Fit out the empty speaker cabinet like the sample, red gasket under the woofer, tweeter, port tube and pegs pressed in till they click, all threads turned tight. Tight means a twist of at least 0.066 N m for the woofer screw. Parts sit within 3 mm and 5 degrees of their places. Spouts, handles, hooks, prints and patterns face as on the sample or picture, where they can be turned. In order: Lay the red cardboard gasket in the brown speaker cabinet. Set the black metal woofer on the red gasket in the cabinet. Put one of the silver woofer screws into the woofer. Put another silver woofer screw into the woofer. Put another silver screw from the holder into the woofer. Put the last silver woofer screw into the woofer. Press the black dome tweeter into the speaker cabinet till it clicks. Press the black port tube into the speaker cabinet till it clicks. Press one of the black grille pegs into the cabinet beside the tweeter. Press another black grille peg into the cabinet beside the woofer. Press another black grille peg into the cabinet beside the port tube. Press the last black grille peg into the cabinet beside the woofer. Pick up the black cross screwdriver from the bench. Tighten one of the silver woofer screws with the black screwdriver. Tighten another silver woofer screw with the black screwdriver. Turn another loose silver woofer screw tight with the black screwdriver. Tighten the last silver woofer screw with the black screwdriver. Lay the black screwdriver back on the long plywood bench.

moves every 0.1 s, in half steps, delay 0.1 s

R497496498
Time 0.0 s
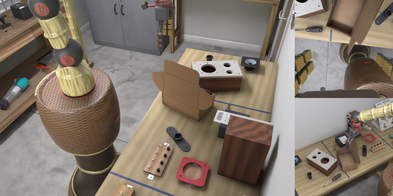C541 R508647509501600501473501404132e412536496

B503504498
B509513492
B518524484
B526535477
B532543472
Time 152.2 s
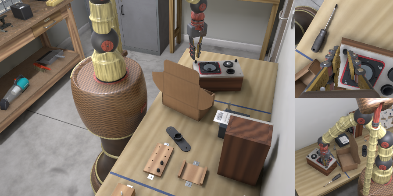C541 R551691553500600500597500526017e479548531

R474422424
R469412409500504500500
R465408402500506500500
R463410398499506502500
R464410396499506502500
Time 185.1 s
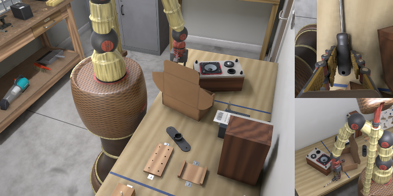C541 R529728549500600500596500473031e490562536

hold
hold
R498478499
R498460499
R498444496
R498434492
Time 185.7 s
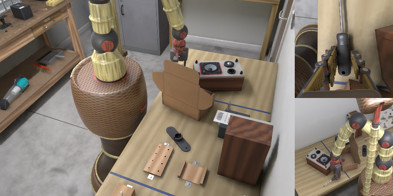C541 R529723549500600500596500473030e485558534

R507414478
R515398464499502502500
R521384447493514503500
R523380434488528504500
R527380424484536506500
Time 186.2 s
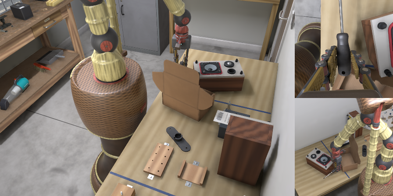C541 R532697540499600498594500467030e467545525

R529384418483538508500
R527388412483538508500
R526392407484538509500
R522396402485538512500
R520398398485538512500
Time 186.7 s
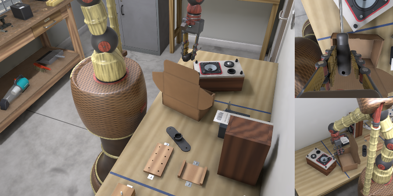C541 R539668517489599488578501437030e461540520

R518404394485538512500
R513410388487538513500
R504420382488536514500
R498430381489536512500
R490448385489532512500
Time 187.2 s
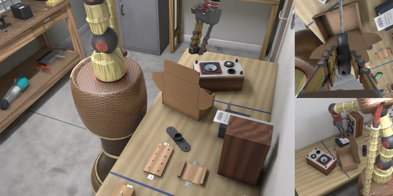C541 R543645489473595485552501415030e466540513

R482466394492528512500
R475484404493526510500
R469498409493526510500
R461512414495524511500
R455524419495524511500
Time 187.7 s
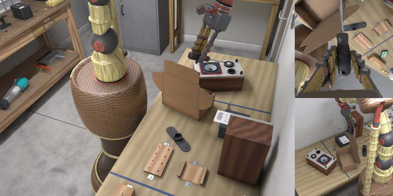C541 R538640462461591489529501404030e473542504

R452536424495524511500
R452538434496522509500
R469526460498514506500
R486508486
R497498501
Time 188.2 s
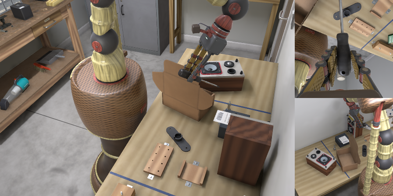C541 R528648447452588495511501401030e477545497

hold
hold
R498498499
R486510486501506503500
R464532464500516507500
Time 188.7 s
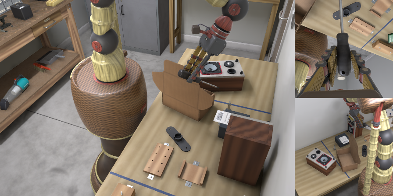C541 R528648447452588495511500401030e477546497

R444558443501524510500
R433576431499530512500
R426586431500534514500
R424592434500536514500
R424598437502536516500
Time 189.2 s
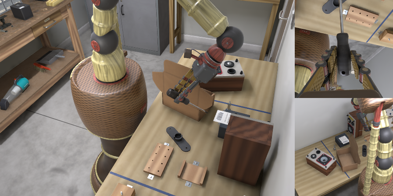C541 R513667431443582510484501401030e484556479

R425600440502534516500
R431600444501528513500
R438594449500520507500
R449582458499512504500
R461568472
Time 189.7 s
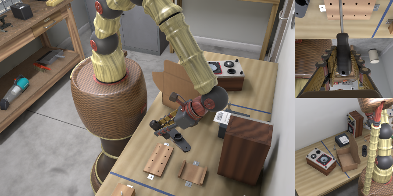C541 R495693415439574528459501409030e488573456

R476550482
R488530492
R503512495496498495500
R521492490493500488500
R531478487492500480500
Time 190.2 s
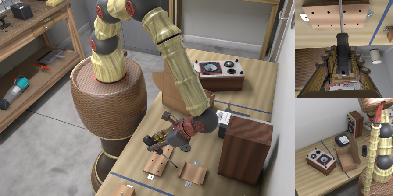C541 R491704411440576527458500409030e488577453

R531472487489500473500
R532470488487500469500
R535470487485500468500
R538474487485500466500
R540478483485500466500
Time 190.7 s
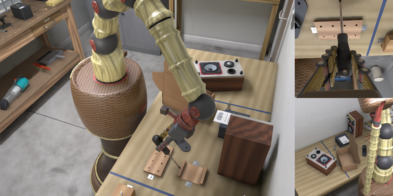C541 R500697407460590518458500409030e480566460

R538482482485500466500
R538486482486500467500
R536492486485500468500
R535498487487500472500
R524502492489500481500
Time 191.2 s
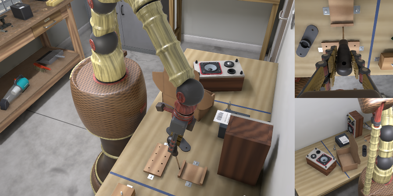C541 R511694402488599505459500409030e473559466

hold
R502506501
R498506503
hold
R499510504498500496500
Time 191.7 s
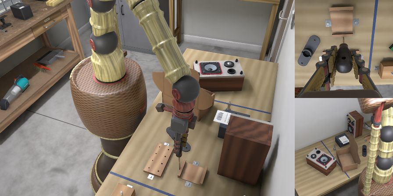C541 R513693400494600502459500409029e472559467

R508518503497500491500
R508520503495500489500
R501520506
R497520508501500498500
R496520507
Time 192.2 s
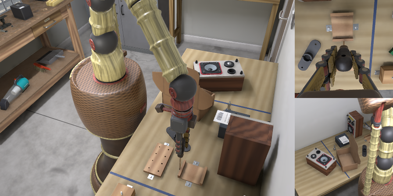C541 R515693400500600499458499409029e471558468

hold
R492512509
R489496509
R491478513
R501462517
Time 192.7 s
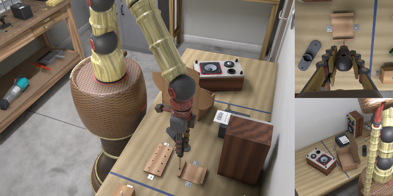C541 R515693400501600500459500409029e470557469

R519452532500492500500
R539448550500478500500
R557442565500458500500
R574438573500432500500
R585436578502416501500
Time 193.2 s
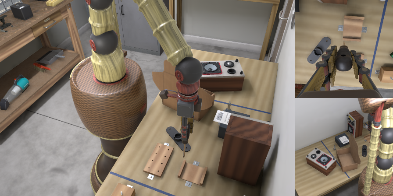C541 R524680412500600499480499402029e470551481

R590438577502412501500
R593444577503410499500
R599448576503410499500
R600456577503410499500
R602462578501410498500
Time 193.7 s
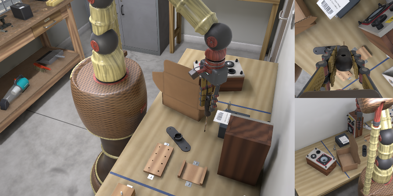C541 R550666432499600499558500419029e477548490

R597472585501410498500
R588482595501410498500
R573490607501410498500
R553496618503410499500
R533500626503410499500
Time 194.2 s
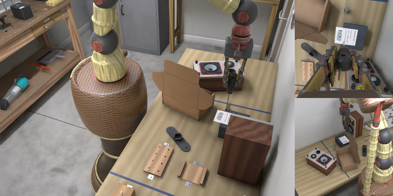C541 R573661457500600499599500488029e485549499

R518500630503410499500
R511496630503410499500
R506494631503410499500
R501494631503410499500
R498492629502410501500
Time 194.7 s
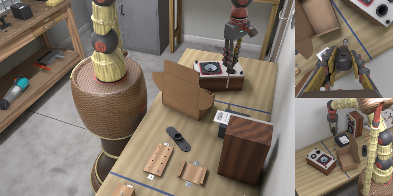C541 R578661493500600499575501566029e484547512

R497492623503416502500
R496492613503422502500
R496492596503442499500
R496492577503470499500
R495494554503490499500
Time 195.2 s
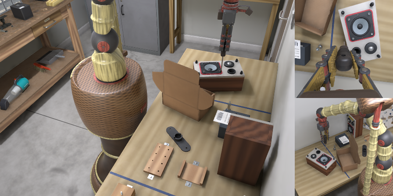C541 R578660523500600499519501598029e482546521

R497498534
R496498517
R497498505
hold
hold
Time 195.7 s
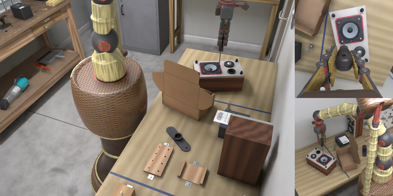C541 R578660530500600500517500599029e482546522

R499500494
R501504491
R502510489
R501512491
R499512494
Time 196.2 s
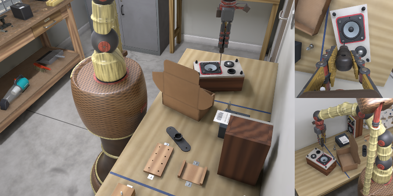C541 R579662528500600500517500599029e484547522

R497512498500500500500
R496510499
R496508499500504500500
R498506499500528500500
R498506499500556500500
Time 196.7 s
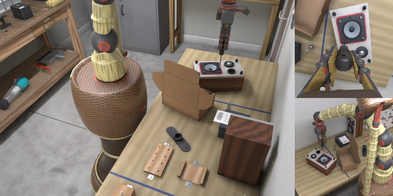C541 R579664528500600500525500597029e485548522

R498506499500586500500
R496506499498610499500
R496506499498620499500
R496506499498622499500
R497506498498622499500
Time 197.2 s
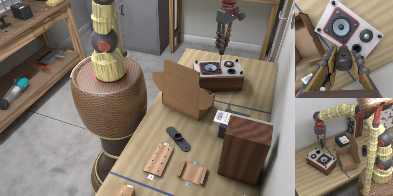C541 R579664528500600500594500535029e486548522

R497508498498622499500
R497508498498622499500
R497508498498624499500
R497506498498624499500
R494506498498622499500
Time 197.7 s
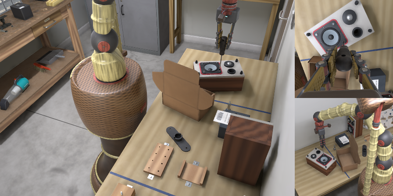C541 R580664528500600500572500431029e486548522

R494506498498622499500
R494506498498622499500
R495506497500622500500
R495506497500622500500
R494506498500624500500
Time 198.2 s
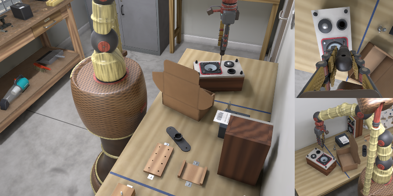C541 R580664528500600500469500405029e486548522

R493506500498624499500
R493506500498622499500
R494506498500622500500
R494506498500622500500
R494506498500622500500
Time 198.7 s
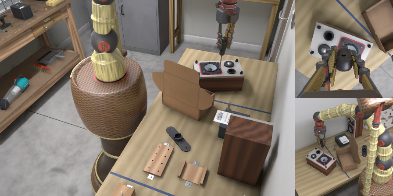C541 R579664528500600500401500487029e486548522

R493506500498622499500
R494506501498624499500
R496506499500624500500
R496506499501618498500
R496506499501600498500
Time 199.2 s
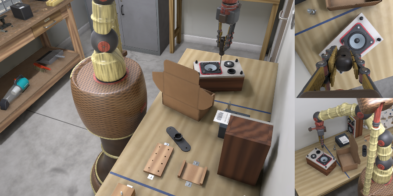C541 R579665528500600500444500583029e486548522

R494506501498576499500
R496506499500542500500
hold
hold
hold
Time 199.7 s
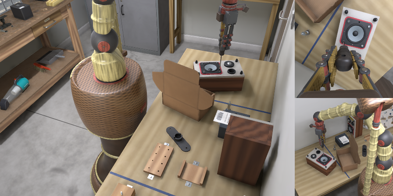C541 R579665528500600500476500597029e486549522

R496496499
R494486501498494499500
R496484499500464500500
R494488498500428500500
R495494497502400501500
R497496498502386501500
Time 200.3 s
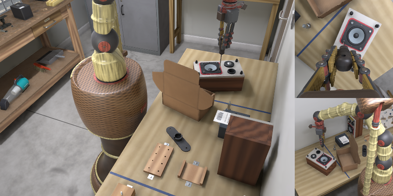C541 R579663528500600500443500582029e485548522

R498496499502380501500
R498496499502378501500
R498496499502378501500
R497496498502380501500
R497496498503380499500
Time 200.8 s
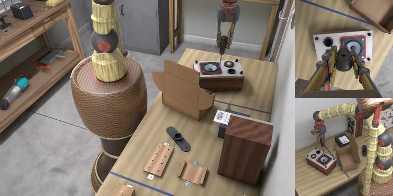C541 R579663528499600500401499486029e485548522

R497496498503380499500
R497496501500378500500
R497496501500378500500
R497496501500378500500
R498496499502380501500
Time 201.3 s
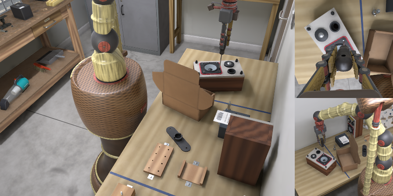C541 R579663528500600500469500405029e485548522

R498496499502380501500
R498496499500378500500
R496498499500378500500
R496496499500378500500
R496496499502378501500
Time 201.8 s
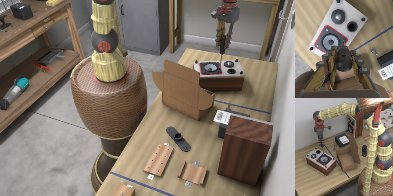C541 R579663528500600500572500431029e485548522

R496496499502380501500
R498496499502392501500
R498496499500410500500
R496496499500446500500
R496496499501480498500
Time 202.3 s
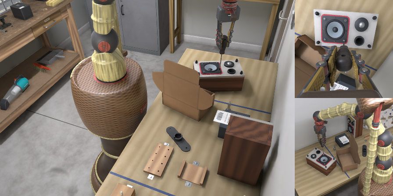C541 R580663528500600500598500519029e485548522

R496496499501496498500
R497496498
hold
R498498499
R497506501
